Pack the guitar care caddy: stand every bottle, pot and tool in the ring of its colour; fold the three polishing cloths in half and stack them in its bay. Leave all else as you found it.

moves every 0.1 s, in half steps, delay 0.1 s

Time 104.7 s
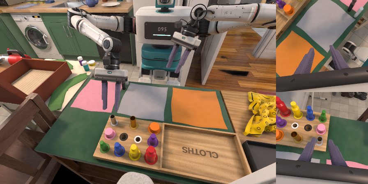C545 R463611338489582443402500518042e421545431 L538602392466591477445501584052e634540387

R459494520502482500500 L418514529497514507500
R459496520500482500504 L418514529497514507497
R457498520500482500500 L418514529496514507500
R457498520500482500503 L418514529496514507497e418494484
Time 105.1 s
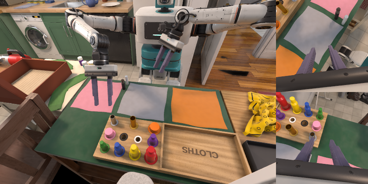C545 R454609342497582443400500505050e413548442 L521606399460589480455500589044e615538380

R457498520500482500500 L418514529498516509500e424502489
R459496520500482500504 L421516531498516509500e424506493
R459496518502482500500 L421514531497514507500
R459498518502482500500 L420512529497514507496
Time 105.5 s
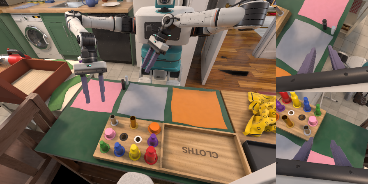C545 R445609347505582443400500491057e407552452 L503609406453587483465500594041e596538378

R463500517500484500500 L432512524499512506500
R473498515500488500503 L449510520499510506500
R483498508500492500500 L468506512499506504500
R489500505 L481504506500504502500
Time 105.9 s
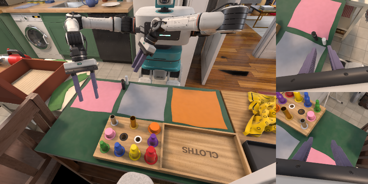C545 R437608351512582444402500479060e404555459 L488612412449585486474500597037e582540378

R495500503500498500500 L490502502500502502500
L496500501
hold
hold
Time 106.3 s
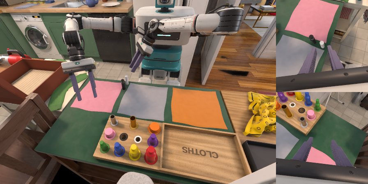C545 R436608351513582444403500477060e404556460 L485612413447584487475500597037e580541378

L498504499
L495508497
L489518496
L483526496
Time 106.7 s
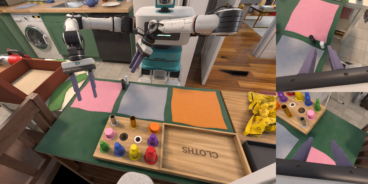C545 R436608351513582445403500477060e404556460 L484614412447584487475500597037e579542378

L478534495e478514501
Re502492500 L475536491
L474538494
L476536493
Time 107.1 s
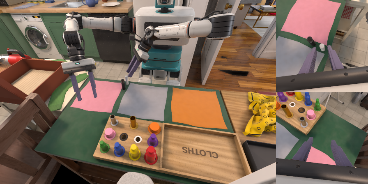C545 R436608351513582445403500477060e404555460 L479621411447584487475500597037e575545378

L478532495
L485526495
L489516496
L493508497
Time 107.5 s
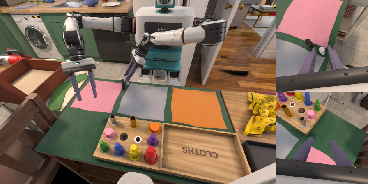C545 R436608351513582445403500477060e404555460 L475628410447584487476500597037e570550378

L498504499
hold
hold
L500500500500500500491
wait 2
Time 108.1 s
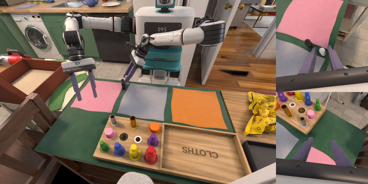C545 R436608351513582445403500477060e404555460 L474628410447584487475500597037e569551378

hold
L500500500500500500491
hold
L500500500500500500491
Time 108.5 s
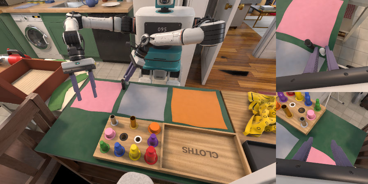C545 R436608351513582445403500477060e404555460 L474628410447584487475500597022e569551378

hold
L500500500500500500492
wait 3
L500490500
L500478500
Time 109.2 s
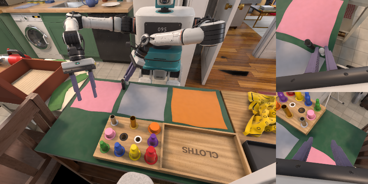C545 R436608351513582445403500477060e404555460 L474628410447584487475500597017e569551378

L500458500
L500440500
L500424500e514456509
L500418498e517454510
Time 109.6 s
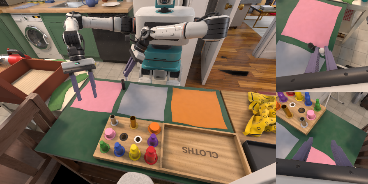C545 R436608351513582444403500477060e404555460 L474618410447584487475500597017e571547378

L506422482500498500500e523462509
L512432462500494500500
L519456440500490500500
L525482422500486500500
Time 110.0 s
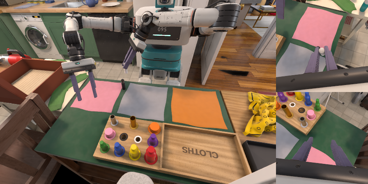C545 R436608351513582445403500477060e404555460 L476601404448584485473500596017e577538380

L527494412500484500500
L527496412498484500500
L529498413498484500500
L529498413500484500500e537508493
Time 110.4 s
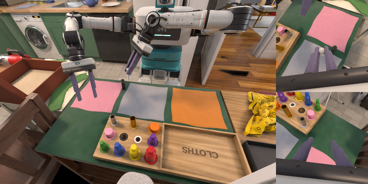C545 R436608351513582444403500477060e404555460 L482600385450584479462500592017e586540377

L529496413500484500500e534504496
L527496414498484500500e530504497
L527496414498484500500e524508497
L525496412500484500500e518508498
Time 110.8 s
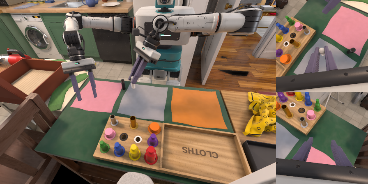C545 R436608351513582444403500477060e404555460 L488599366452584473451500587017e594542376

L521498411500484500500
L514500411500482500500
L508504410498480499500
L502506409498480499500
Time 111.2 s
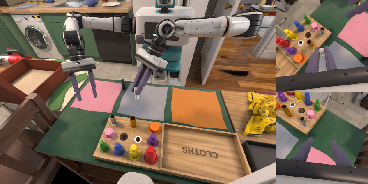C545 R436608351513582444403500477060e404555460 L492599346456584468440500580017e597544375

L500504410498480500500e471506499
L500504410499478502500e469506499
L500502410498478500500e463510500
L500508412498480500500e457516500
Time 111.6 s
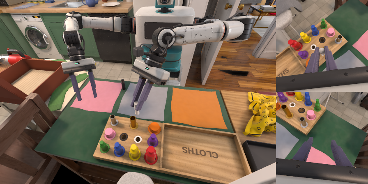C545 R436608351513582444403500477060e404555460 L492600326462584461428500570017e590547374

L500526422498482500500e461524499
L500544436498486500500e465530498
L499556461498492500500e481530496
L499560486
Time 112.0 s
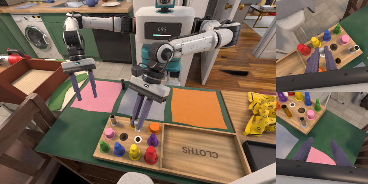C545 R436608351513582445403500477060e404555460 L492607310467584457420500561017e581552374

L498552500
L500540502
L500526500
L500516500
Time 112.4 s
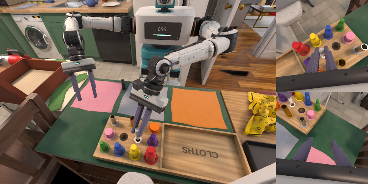C545 R436608351513582445403500477060e404555460 L492618310467584456420501560017e581557373

L500508500
hold
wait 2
L498500500
L499502502
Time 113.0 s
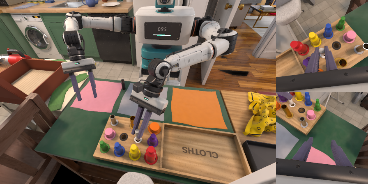C545 R436608351513582445403500477060e404555460 L492619310467584456420500560017e581559373

L499504502
L500504500
L500506500
L500508500
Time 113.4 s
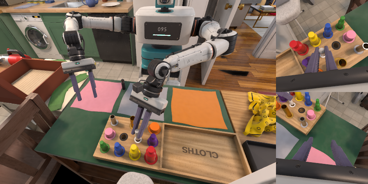C545 R436608351513582445403500477060e404555460 L492620310467584456420500560017e581559373

L500510500
L500510500
L500510500
L500510500
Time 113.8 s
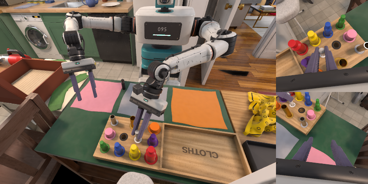C545 R436608351513582445403500477060e404555460 L491622310467584456420500560017e581560373

L500510500
L500508500
L500508500
L500510502500500502500
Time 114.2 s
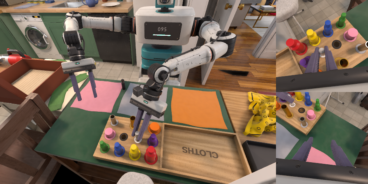C545 R436608351513582445403500477060e404555460 L491624310467584456420500560017e581561373

L500510500
L500510500
L500508500
hold
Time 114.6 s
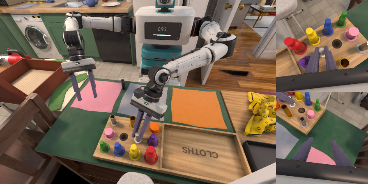C545 R436608351513582445403500477060e404555460 L491626310467584456420500560017e581562373

hold
L500502500502500500515
hold
hold
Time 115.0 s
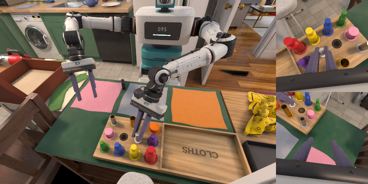C545 R436608351513582444403500477060e404555460 L491626310466584457420499560017e581562373

hold
hold
hold
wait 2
L502492501
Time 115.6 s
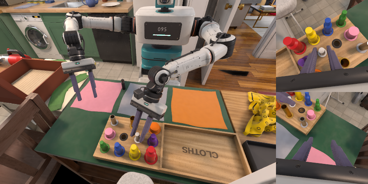C545 R436608351513582445403500477060e404555460 L491626310467584457420499560032e581563373

L506480507e504480499
L509460512
L513442520
L516428525
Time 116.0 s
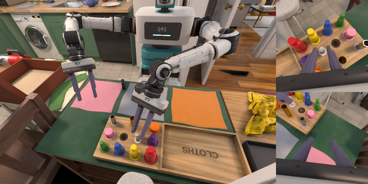C545 R436608351513582445403500477060e404555460 L493620312467584457420499560032e583559373

L516426533500502498500
L506440552500506498500
L496460571500512500500e526466506
L486480583500516500500e520472506
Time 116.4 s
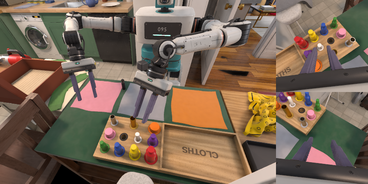C545 R436608351513582444403500477060e404555460 L495606322466584457422500563032e589551373

L479496589502516500503e513482505
L478502589502518500500
L478500589500518500500
L478500589500518500500
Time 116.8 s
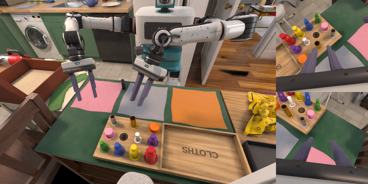C545 R436608351513582445403500477060e404555460 L491604341460583462431500572032e593546374

L478502589502518500500
L478502589502518500500e489486505
L478500591502520500500e487482507
L478500591502520500500
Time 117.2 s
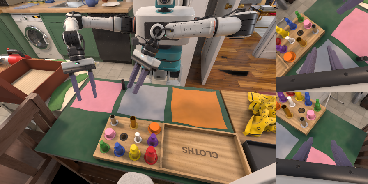C545 R436608351513582444403500477060e404555460 L487604361455583468441500581035e592544375

L478502591500518500500
L478500589500518500500
L478500591502518500503
L478500589502518500500
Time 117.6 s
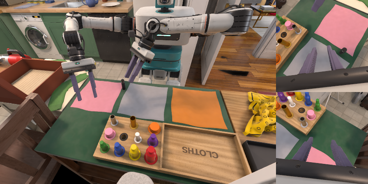C545 R436608351513582445403500477060e404555460 L482604381451583474453500589035e587541376

L477506587500518500500e463488511
L475528569500514500500
L472552548500510500500
L472568521502506500500
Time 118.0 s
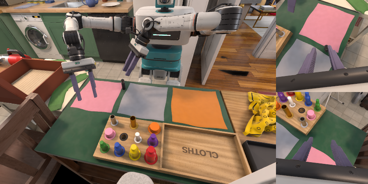C545 R436608351513582444403500477060e404555460 L477609398449584480464501593038e579540378

L476572502
L480566492500502500500
L482554492e481528498
L486542493e485522499
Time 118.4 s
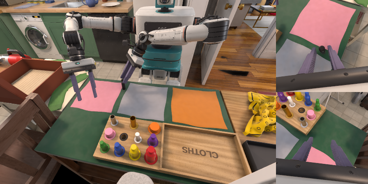C545 R436608351513582445403500477060e404555460 L471623399449584481466500594038e571549378

L489534496e486516501
L493524497e492512500
L496512499
hold
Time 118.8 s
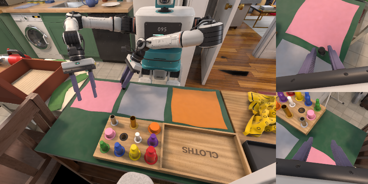C545 R436608351513582444403500477060e404555460 L469630398449584481466500594038e568552378

L500502500
hold
hold
L500500500500500500491
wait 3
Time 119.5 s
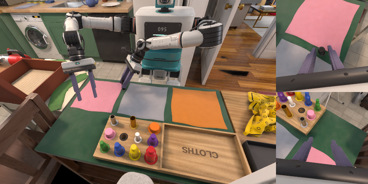C545 R436608351513582445403500477060e404555460 L469630398449584481466500594038e568553378

L500500500500500500491
hold
L500500500500500500491
hold
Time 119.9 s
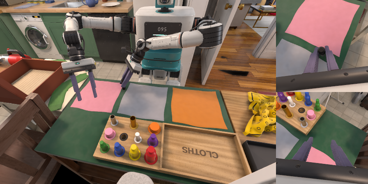C545 R436608351513582445403500477060e404555460 L469630398449584481466500594021e568553378

hold
hold
L500490500
L500476500
L502458500
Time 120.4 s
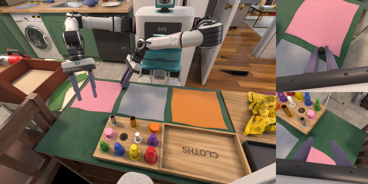C545 R436608351513582445403500477060e404555460 L469630398449584481466500594020e568553378

L500440500
L500424500
L499414496500498500500e511454512
L503420479500496500500
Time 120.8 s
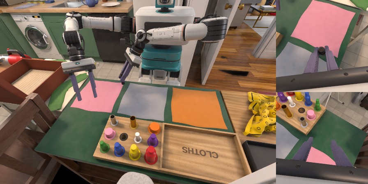C545 R436608351513582444403500477060e404555460 L469617398449584481466500594020e571547379

L507432457500494500500
L511458434500490500500
L514482417500488500500
L514496409500486500500
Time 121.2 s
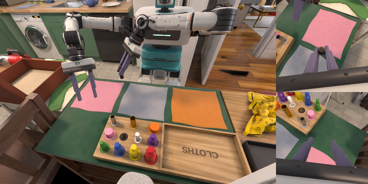C545 R436608351513582444403500477060e404555460 L471602389450584479462500592020e575541379

L514496409500486500500e521506493
L516496408498486500500e519506494
L516494408498486500500e515506494
L514496409500484500500e509508496
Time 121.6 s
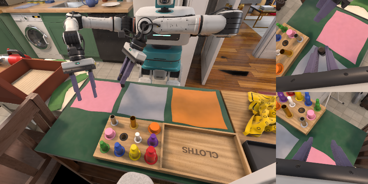C545 R436608351513582444403500477060e404555460 L474601369452584474452500588020e580543377

L512496409500484500500e503508497
L510500409498484500500
L506504408498484500500
L501508407498482500500
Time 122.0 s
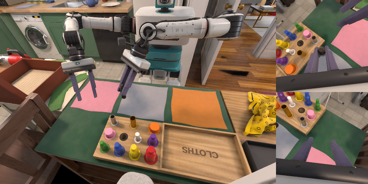C545 R436608351513582444403500477060e404555460 L476601349456584469442500582020e581545376

L501508407498482500500
L502508409498482500500
L502508409498482500500e459516508
L499522416498482500500e455522510
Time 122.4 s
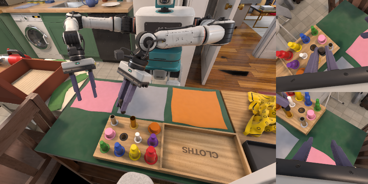C545 R436608351513582445403500477060e404555460 L477603328460584463432500574020e575550376

L498538429499484502500e459532508
L498554457e478534501
L500558484e495530495
L499552496e499524494
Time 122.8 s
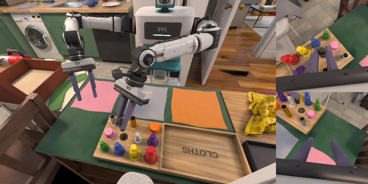C545 R436608351513582445403500477060e404555460 L476611314464584460425500566020e566557378

L500542500
L500528502
L500518502
hold
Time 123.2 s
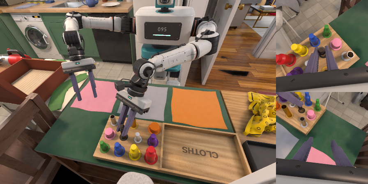C545 R436608351513582444403500477060e404555460 L476620313463583459425500566020e567561377

L500502500
hold
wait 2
L498500499
L496502499
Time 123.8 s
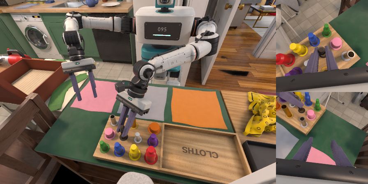C545 R436608351513582445403500477060e404555460 L476621313463584459425500566020e567562377

L496504501
L498506500
L500508500
L500510500
